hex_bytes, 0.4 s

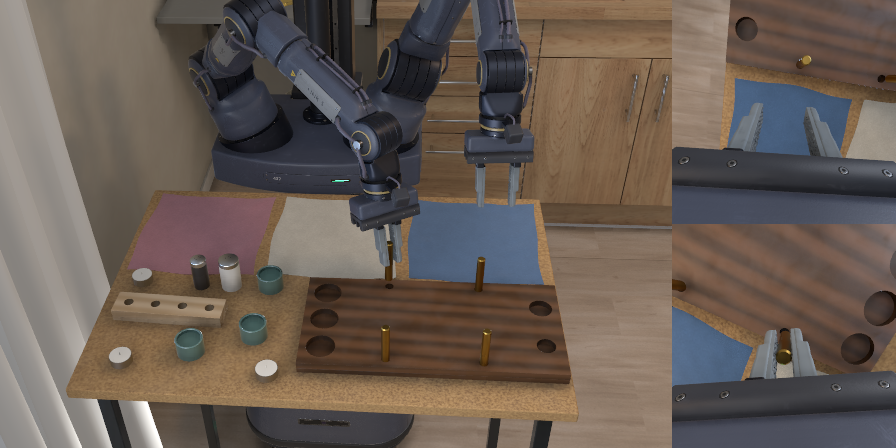R 66 926 1103, 10 97 -23, -91 0 -41, 13. L 252 849 1161, 0 97 -26, -100 0 1, 43. Base. Camera 1026, -2 61 79, 100 3 0

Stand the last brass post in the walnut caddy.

7D97F6894800800800ECC8008008008008008009C3800800800
